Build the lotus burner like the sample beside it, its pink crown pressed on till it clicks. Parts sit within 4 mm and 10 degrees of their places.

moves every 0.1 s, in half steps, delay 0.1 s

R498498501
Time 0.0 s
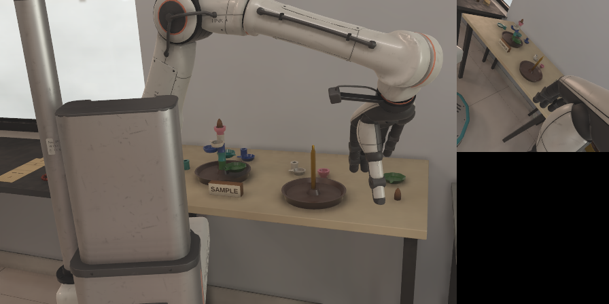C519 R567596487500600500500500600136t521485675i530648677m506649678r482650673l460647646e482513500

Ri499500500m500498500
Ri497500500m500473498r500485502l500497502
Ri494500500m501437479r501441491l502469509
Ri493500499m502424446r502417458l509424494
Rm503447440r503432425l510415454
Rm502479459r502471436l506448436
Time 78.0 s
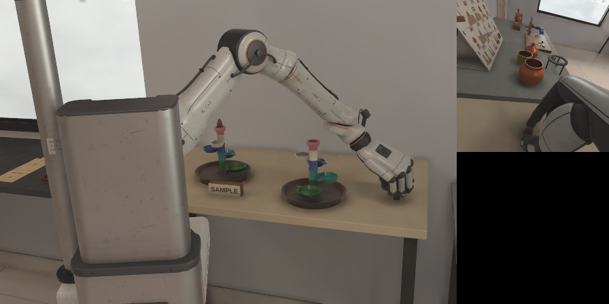C519 R622656603524593527574500433005t521546676i523581678m508563602r486557590l470556582e509539555

R494460501m500500496r499500496
R479440503m500500496r499501496l500501497
R461428508m500500496r500501496l500501497
R447420510m500500496r500501496l500501497
R439416512m500500496r500501496l500501497
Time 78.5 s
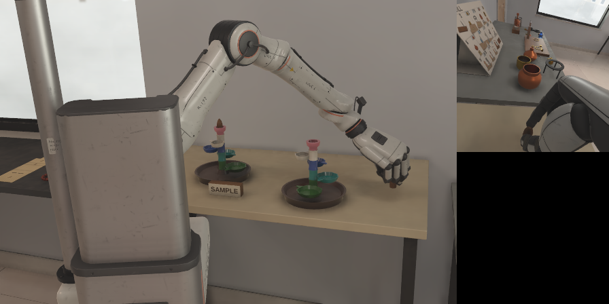C519 R617645604525593527574500433004t521546676i523581678m509563596r486558584l470558577e503533553

R435418512499498503500t502510497m500500496l500501497
R429418514m500501496r499502498
R426424513
R423428515
R418432515t502510498m500500499r500502499
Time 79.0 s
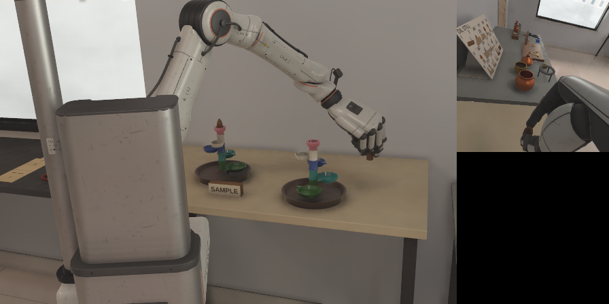C519 R600623608525593527574500433005t521546676i523581678m509564590r486560580l469559573e488520546

R413438518498498501500
R409450519
R405460519
R407474518
R412484516
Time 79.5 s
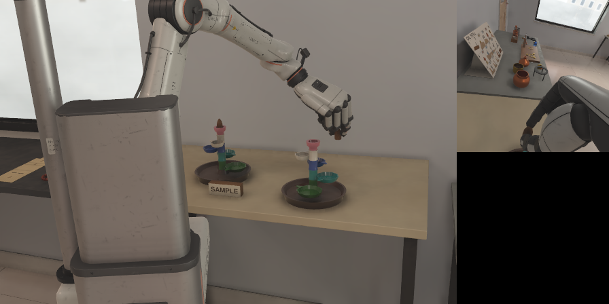C519 R576608613525593527575499434005t521546676i523581678m509564589r486561579l469559572e473513539

R433494513
R455500508
R478502504
hold
hold
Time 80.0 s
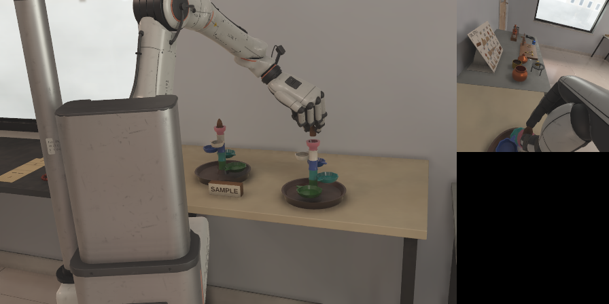C519 R560606616525593527575499434005t521546676i523581678m509564589r486561579l469559572e467511536

R500500500
hold
hold
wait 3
R500510496501500502500
R501518493502500504500
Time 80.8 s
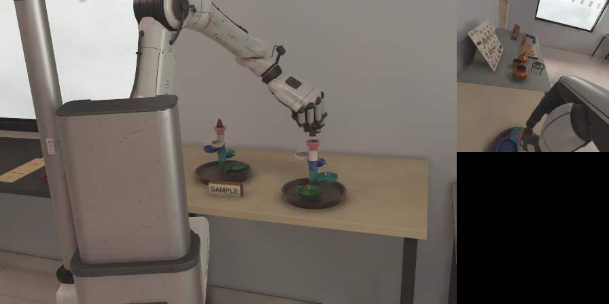C519 R560607616524593527575500434005t521546676i523581678m509564589r486561579l469559572e467511536

R502520495
R500516496
R499514498
R499510498
hold
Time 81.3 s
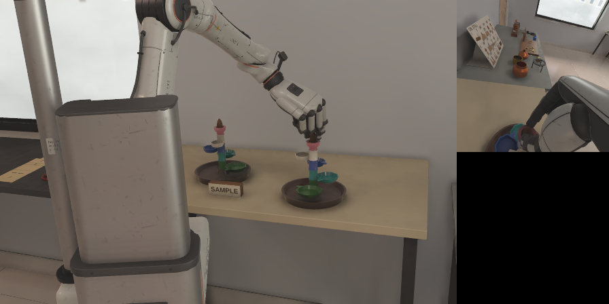C519 R561612616522594527575502434005t521546676i523581678m509564589r486561579l469559572e468511537

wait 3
Rt502508498i501494498
Rt500503499i500498499
Rt500499500i500501500
Rt500498500i500501500
Rt500498500i500501500
